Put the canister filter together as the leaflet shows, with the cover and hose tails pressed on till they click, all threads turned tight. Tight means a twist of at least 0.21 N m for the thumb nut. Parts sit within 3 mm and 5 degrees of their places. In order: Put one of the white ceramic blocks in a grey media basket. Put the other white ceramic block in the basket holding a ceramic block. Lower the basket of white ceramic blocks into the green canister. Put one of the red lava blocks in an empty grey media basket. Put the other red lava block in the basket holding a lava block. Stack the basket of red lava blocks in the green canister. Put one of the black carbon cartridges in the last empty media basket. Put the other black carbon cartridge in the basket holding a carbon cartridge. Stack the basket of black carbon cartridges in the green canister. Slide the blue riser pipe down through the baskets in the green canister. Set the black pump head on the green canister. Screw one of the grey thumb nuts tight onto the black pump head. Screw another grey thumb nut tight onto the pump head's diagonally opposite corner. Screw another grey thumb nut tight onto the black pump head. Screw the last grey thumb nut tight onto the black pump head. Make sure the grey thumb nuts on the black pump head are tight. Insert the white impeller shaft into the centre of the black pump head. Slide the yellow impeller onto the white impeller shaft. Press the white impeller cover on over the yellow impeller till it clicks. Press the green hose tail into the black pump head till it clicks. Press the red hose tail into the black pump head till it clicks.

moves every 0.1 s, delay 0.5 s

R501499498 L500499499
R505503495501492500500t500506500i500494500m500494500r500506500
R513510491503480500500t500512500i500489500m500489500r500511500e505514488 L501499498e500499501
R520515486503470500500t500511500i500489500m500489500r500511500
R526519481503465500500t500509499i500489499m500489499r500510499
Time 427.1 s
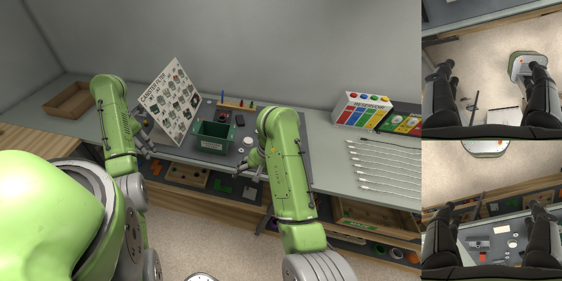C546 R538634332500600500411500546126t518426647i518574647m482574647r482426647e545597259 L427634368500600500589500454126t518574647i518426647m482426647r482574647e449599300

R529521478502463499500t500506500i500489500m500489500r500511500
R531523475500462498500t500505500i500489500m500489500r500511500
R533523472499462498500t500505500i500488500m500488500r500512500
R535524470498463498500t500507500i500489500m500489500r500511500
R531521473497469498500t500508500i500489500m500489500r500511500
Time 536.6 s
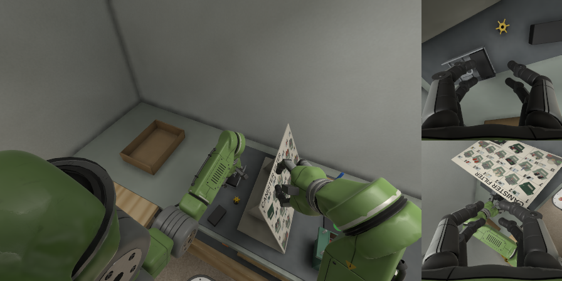C546 R547603313499577564493564423025t518480647i518520646m482520647r482480647e548617228 L518676358503600508419507441054t518535647i518465647m482465647r482535647e475625290

L492500472498538502500e488493481
Re500500499 L491500473498537502500e489490482
L492500477498532501500
L494500482499526501500
L497499489499515501500
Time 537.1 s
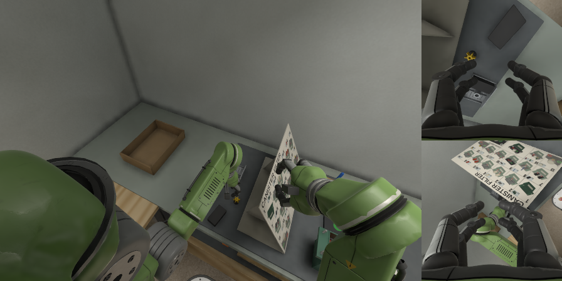C546 R547603313499577564493564423025t518480647i518520646m482520647r482480647e548617228 L513676343502600503400501509055t518535647i518465647m482465647r482535647e469624279

L499500496499505501500
hold
hold
L496511495
L492522491500500499500
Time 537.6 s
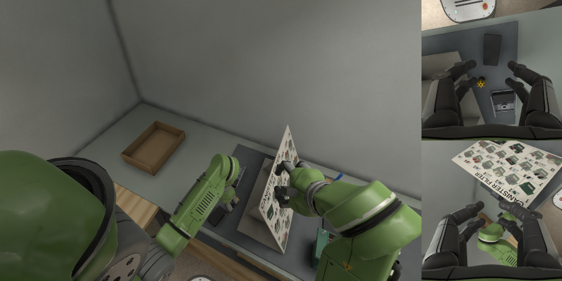C546 R547605313499577564493564423025t518480647i518520646m482520647r482480647e548619228 L509678331500600501422500562055t518535647i518465647m482465647r482535647e463623269

L492524490500501499500
L494521493
L497520495
L499517497501500500500
L499515499
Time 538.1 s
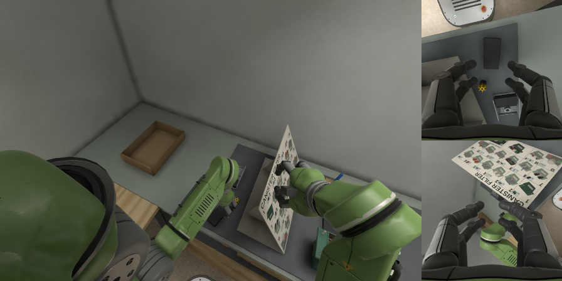C546 R547605313499577564493564423025t518480647i518520646m482520647r482480647e548618228 L508681329499600500423500564055t518535647i518465647m482465647r482535647e462623268

L500513500
L500508499
hold
hold
hold
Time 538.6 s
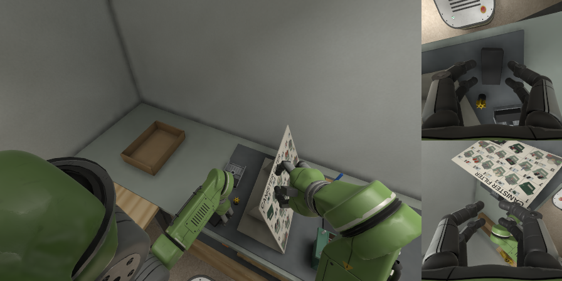C546 R547604313499577564493564423025t518480647i518520646m482520647r482480647e548618228 L506692327500600500423500564055t518535647i518465647m482465647r482535647e460627265

Lt500495500i500505500m500505500r500495500
hold
Lt500495500i500505500m500505500r500495500
Lt500494500i500505500m500505500r500495500
Lt500494500i500505500m500505500r500495500
Lt500494500i500505500m500505500r500495500
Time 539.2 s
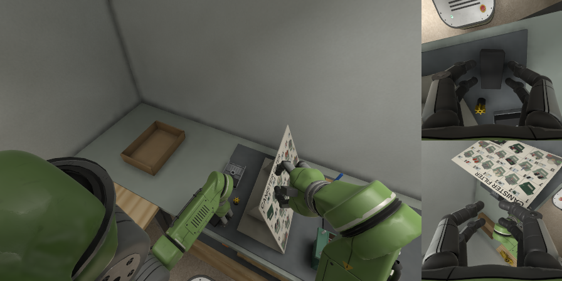C546 R547604313499577564493564423025t518480647i518520646m482520647r482480647e548618228 L506695327500600500423500564054t518535647i518465647m482465647r482535647e460629265

Lt500499500i500501500m500501500r500495500
Lt500496499i500506499m500505499r500495499
Lt500489496i500516495m500516495r500486495
Lt500482494i500525491m500525491r500477492
Lt500481493i500527490m500526490r500476491
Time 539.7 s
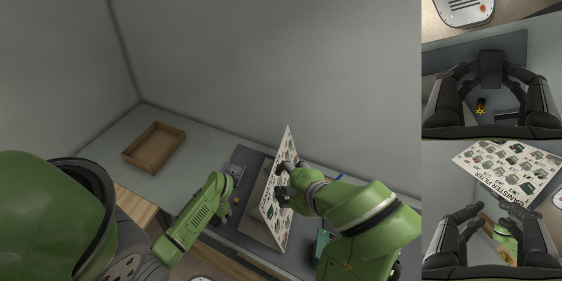C546 R547604313499577564493564423025t518480647i518520646m482520647r482480647e548618228 L506695327500600500423500564040t518527647i518472647m482472647r482528647e460629265

hold
Lm500525492
Lt500482494
hold
L500496500
L500489500
